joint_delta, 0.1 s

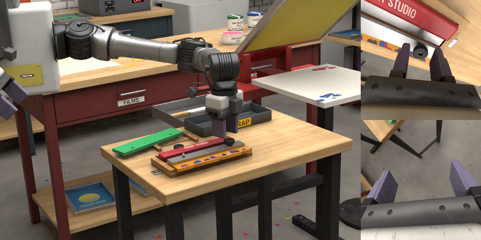R joints 77 20 -63 104 -93 75 2, 492 57 198, 6 63 -77, 98 -19 -9, 94. L joints 64 68 -54 75 -102 99 -141, 517 585 76, -1 0 -100, -59 81 0, 37. Torso joints 265. Camera 1976 240 608, -94 15 -32, 17 98 -6

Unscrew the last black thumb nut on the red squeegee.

L511491495472489498396500
